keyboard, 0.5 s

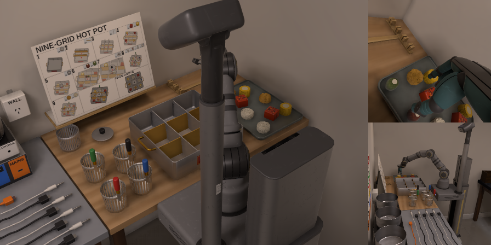R 118 1000 1497, -4 100 2, 64 1 77, 39, tips 12 4 104, 12 75 107, 5 37 62. Base. Camera 1109, -2 62 78, 100 3 0

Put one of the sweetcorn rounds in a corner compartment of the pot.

> d72 f21 w46 k1 l2
